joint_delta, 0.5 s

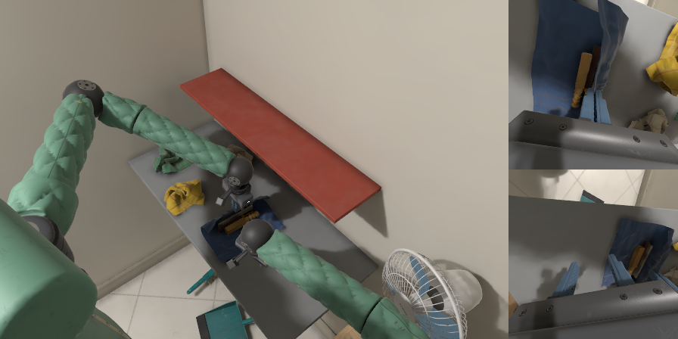R joints 80 16 -101 115 -116 68 -96, 570 192 112, 12 26 -96, -35 92 20, 54. L joints 89 66 -112 117 74 -76 58, 641 402 85, -1 13 -99, -6 99 13, 2. Torso joints 748. Base. Camera 208 -330 1164, 39 57 -72, 82 -57 0

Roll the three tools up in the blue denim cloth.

R496443508423550529527504 L465581541465644640331499 T504 B500500500
